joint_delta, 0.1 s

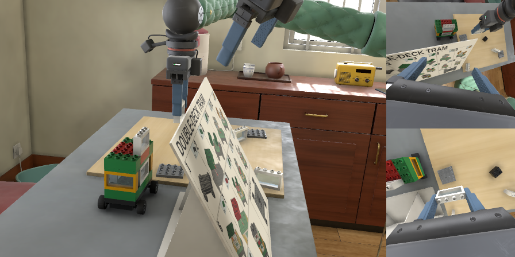R joints 103 21 -99 85 -78 87 80, 848 24 172, -1 0 -100, -30 -95 0, 63. L joints 96 60 -72 103 105 -83 6, 789 306 348, 26 -43 -87, -67 -73 16, 110. Torso joints 602. Base. Camera 997 1032 440, -17 -94 -30, -99 16 5

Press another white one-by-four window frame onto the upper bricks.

R500435507391502517463487 L500500500501500500500500 B500500500
